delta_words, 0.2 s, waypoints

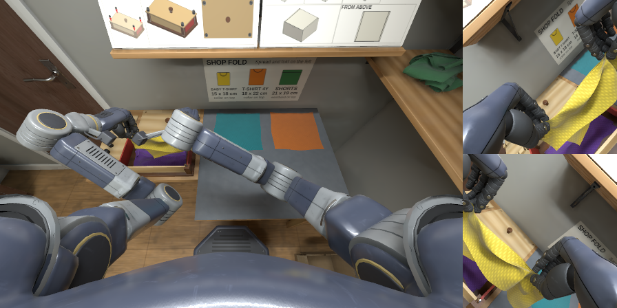R -156 464 352, -4 99 16, -28 -16 95, 0, tips 17 38 123, 20 54 126, 3 47 126, -13 47 122, -28 49 109. L -332 464 352, 5 99 16, -27 16 -95, 0, tips 17 -35 123, 21 -47 125, 5 -44 124, -13 -46 122, -28 -49 109. Base. Head 0 60. Camera 724, 0 87 50, 100 0 0

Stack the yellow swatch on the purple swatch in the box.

R left 30 down 1 tipnear 1t503531484i499479490m502490494r500500500l500500500 L left 30 down 1 tipaway 0t502469485i497519490m500507496r500500500l500500500 B500500500
